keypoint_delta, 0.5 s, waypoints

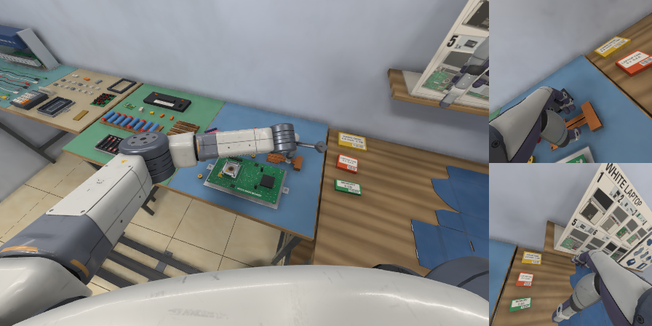R 416 198 325, 0 100 0, 73 0 68, 96, tips 15 -12 123, 21 106 124, 4 106 125, -13 107 122, -28 104 102. L 172 527 416, 13 99 -1, -34 4 -94, 34, tips 15 -22 124, 24 -71 125, 6 -72 125, -10 -40 66, -21 -39 59. Base. Head -5 54. Camera 564, 0 81 59, 100 0 0

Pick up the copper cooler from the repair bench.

R500500500 L511483497484500461512499536t500520500i500480500m500480500r500500500l500500500 B500500500
